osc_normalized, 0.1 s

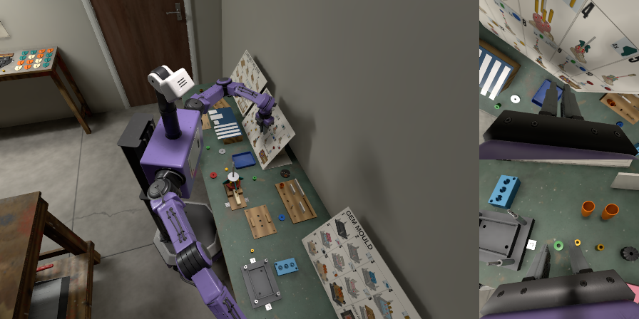R 547 -593 49, 42 42 -81, 71 -71 0, 38. L 441 301 202, 6 8 -99, 76 -65 0, 13. Base. Camera 374 -705 1171, -4 63 -78, 99 11 4

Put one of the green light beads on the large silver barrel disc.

[0.015, 0.021, -0.031, 0.000, 0.000, 0.000, 0.20, 0.000, 0.000, 0.000, 0.000, 0.000, 0.000, 0.73, 0.000, 0.000, 0.000]
